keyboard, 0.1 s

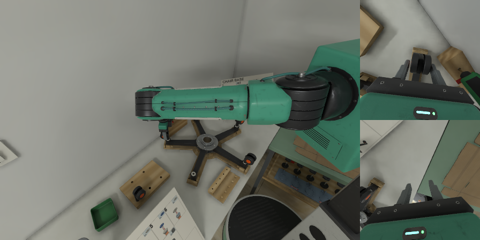R 596 685 834, 1 100 0, 99 -1 -17, 47. L -126 744 738, 1 100 0, 9 0 100, 55. Base. Camera 852, -3 65 76, 100 5 0

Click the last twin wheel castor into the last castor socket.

L> r14 s1
